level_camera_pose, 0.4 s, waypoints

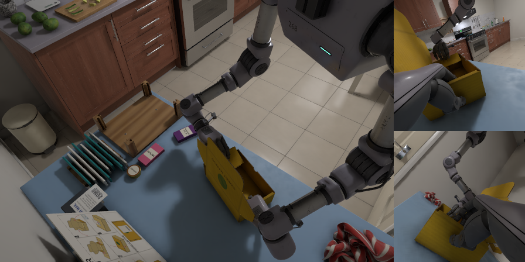R 53 886 586, 35 72 -60, 37 -69 -62, 29, tips 16 22 125, 22 69 125, 5 63 123, -13 70 122, -33 71 109. L 171 930 393, 14 92 38, 50 27 -83, 4, tips 15 -38 123, 21 -58 125, 5 -57 124, -12 -56 122, -31 -61 109. Base. Camera 963, -5 78 63, 100 6 0
R513722397535572440537431438029t500500500i500500500m500500500r500500500l500500500 L543732348514592538550527417004t500500500i500500500m500500500r500500500l500500500 B500500500

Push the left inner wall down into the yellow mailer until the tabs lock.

R514722396535572440536431438014t500506499m500502501 L543733348514591539551527418000t504472486i499515493m500507497r500505498l501501500
